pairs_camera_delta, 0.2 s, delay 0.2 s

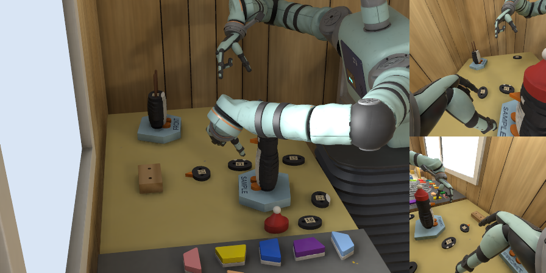R 84 -181 1643, 31 95 -4, -85 26 -45, 57, tips 12 -8 104, 13 87 104, 6 36 62. L 59 25 1395, 38 61 70, 69 31 -65, 44, tips 13 0 104, 13 -77 105, 5 -36 62. Base. Camera 805, -2 -89 -45

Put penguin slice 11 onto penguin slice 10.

R: position x=+74 y=+68 z=-69 rotation rx=+5.0 ry=-23.8 rz=-5.7 grip=+1 index index_x=+0 index_y=+0 index_z=+0 middle middle_x=+0 middle_y=+0 middle_z=+0 | L: position x=+0 y=+0 z=+0 rotation rx=+0.1 ry=+0.0 rz=+0.0 thumb thumb_x=+0 thumb_y=-1 thumb_z=+0 index index_x=+0 index_y=+0 index_z=+0 middle middle_x=+0 middle_y=+0 middle_z=+0 | base forward=+0 left=+0 turn_left=+0.0
